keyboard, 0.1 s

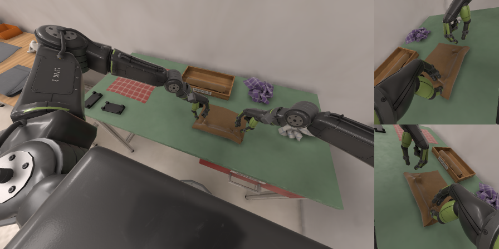R 243 490 288, -24 96 -14, -33 5 94, 17, tips 16 32 123, 23 63 125, 6 64 124, -10 40 65, -21 39 59. L 65 492 356, 8 96 -27, -88 -6 -46, 20, tips 15 -29 124, 23 -64 125, 6 -64 125, -10 -40 66, -22 -39 59. Base. Head 22 58. Camera 1428, 0 85 53, 100 0 0

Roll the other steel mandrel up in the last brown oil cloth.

R> a3 f2 s2 e3 z5 little -1 0 0 L> d2 f1 s4 q3 z2
